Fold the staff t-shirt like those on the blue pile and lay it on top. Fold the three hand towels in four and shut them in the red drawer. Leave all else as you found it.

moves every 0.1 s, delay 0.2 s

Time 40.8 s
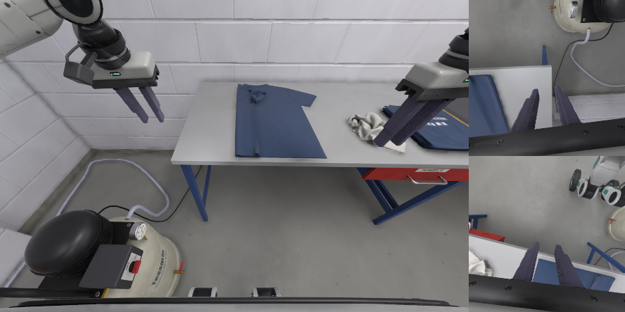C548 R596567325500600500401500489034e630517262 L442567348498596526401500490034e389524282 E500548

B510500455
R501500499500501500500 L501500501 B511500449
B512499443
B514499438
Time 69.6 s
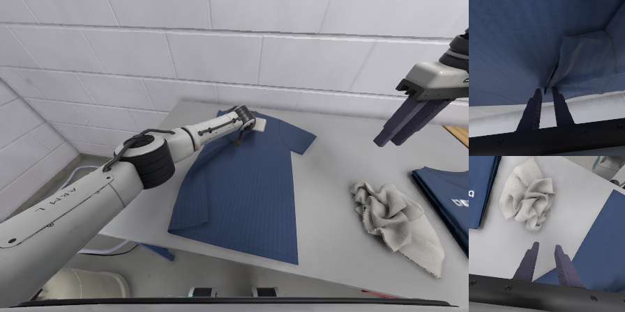C548 R596568325500600500401500489034e630517260 L524616404525567570406500533022e460557300 E500548

L504495498499500501503
L507488495499500501506
L507482491498500501500
L504479489496499501500e493484505
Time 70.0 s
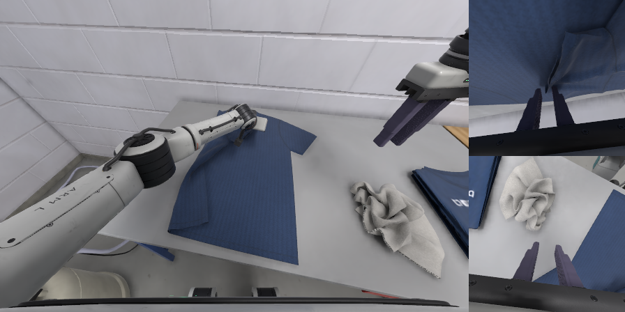C548 R596568325500600500401500489034e630517260 L525615403525568569406500533022e461556300 E500548

L500475483494498502500
L493473478492496502500
L488473472492496502500
L485475468492496503500
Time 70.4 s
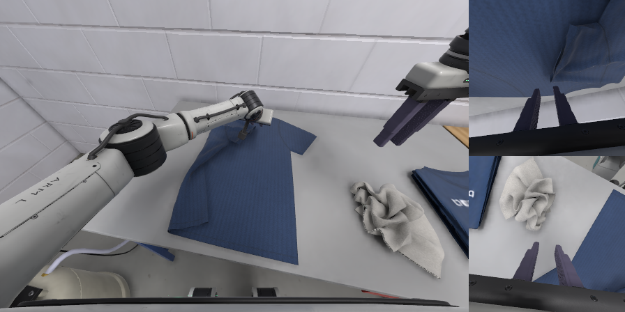C548 R596568325500600500401500489034e630517260 L526605397521573565405500531028e457550302 E500548

L483483466491495503500
L482490467491495502500e480487503
L481496468492495502500e478492501
L480500467492495501500e480497501
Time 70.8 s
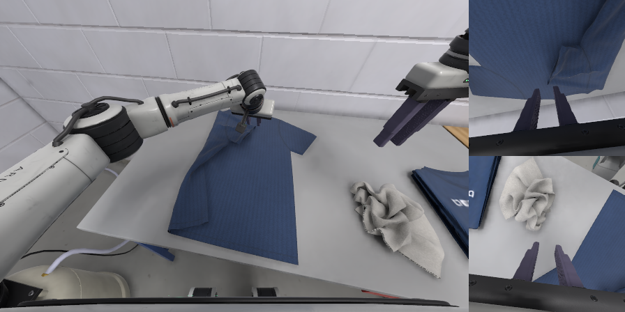C548 R596568325500600500401500489034e630517260 L518595381514581557403500524028e444542305 E500548

L480502466491495501500
L479503466491495501500
L478504465491494501500
L478503465491494500500
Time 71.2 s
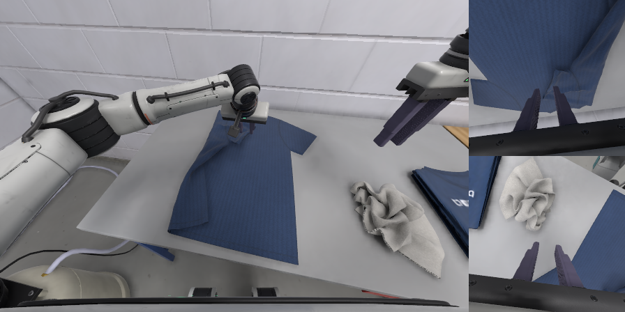C548 R596567325500600500401500489034e630517260 L510595366509587548401501516028e435541304 E500548

L477503464492495501500
L477504463492495501500e478500496
L477504463491494501500e480498496
L477504464491494501500
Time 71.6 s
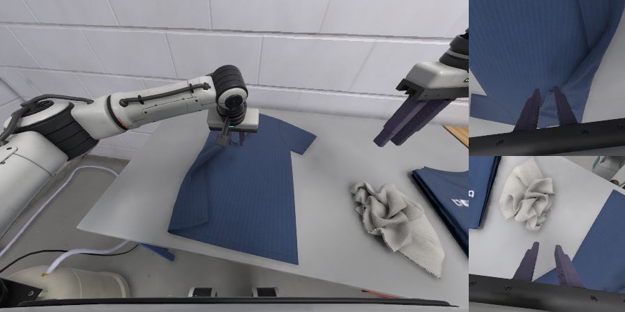C548 R596568325500600500401500489034e630517260 L501596352505592540400502509028e428542303 E500548

L478504464491495501500
L478504463491495501500
L478504464491494501500
L479505465491494501500
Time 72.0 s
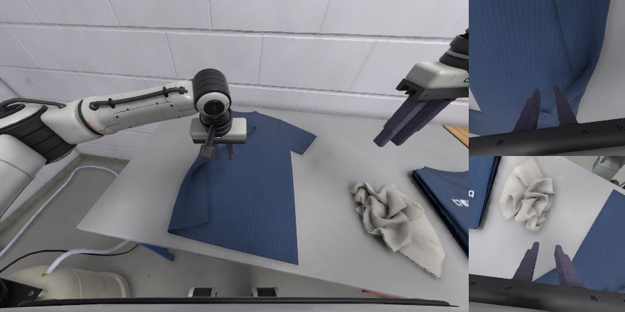C548 R596567325500600500401500489034e630517260 L490598334501596527400502500028e416543300 E500548

L481505466491495500500
L482506467492495500500
L483509468492495501500
L486513469493496500500
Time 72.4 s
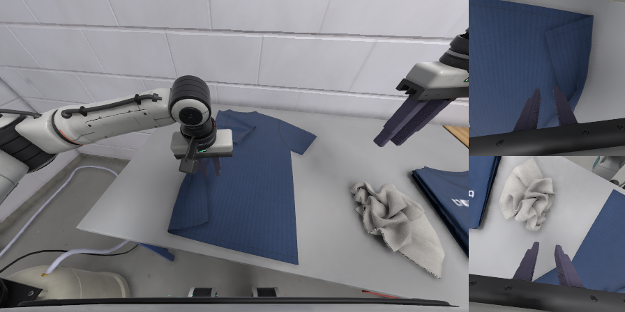C548 R596567325500600500401500489034e630517260 L482599321500599517400501492028e411545298 E500548

L488518469493497499500e487508491
L490523469493497499500
L493524473494498500500
L494521477495498500500
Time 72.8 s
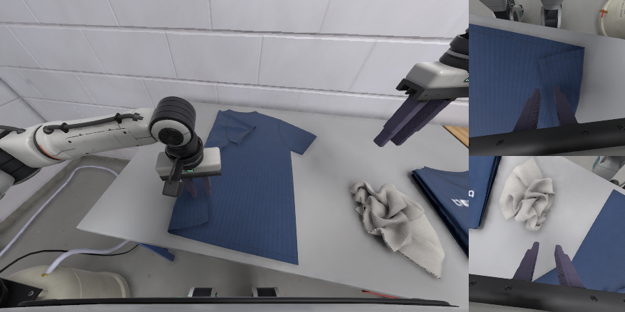C548 R596567325500600500401500489034e630517260 L477606307500600507401501487028e404548294 E500548

L496516483
L497511489498499500500
L498506494498499500500
hold
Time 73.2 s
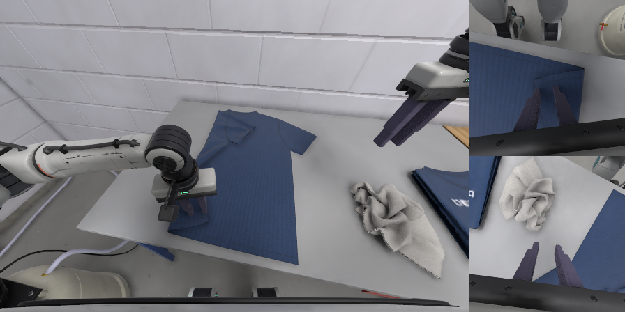C548 R596567325500600500401500489034e630517260 L474614298500600501401500484028e400554290 E500548

hold
hold
L502503500500499500500
L503506499500498500500
L503507499500498500500
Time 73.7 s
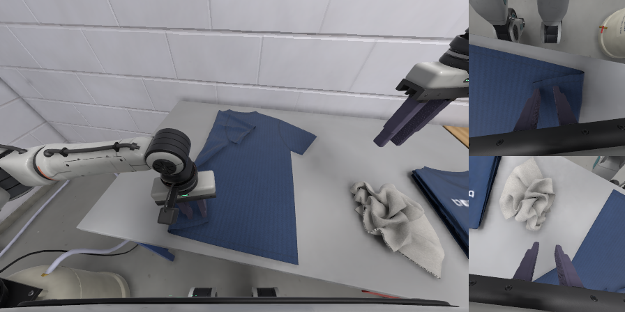C548 R596568325500600500401500489034e630517260 L474615297500600500401500483028e400555290 E500548

L502507500500498500500
L503507499500498500500
L503506499500498500500
L502503500
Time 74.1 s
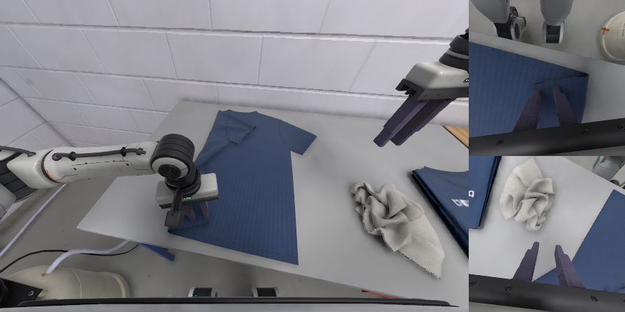C548 R596568325500600500401500489034e630517260 L476619297500600500402500480028e401557290 E500548

hold
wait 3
L500501500
L500502500
L500503500
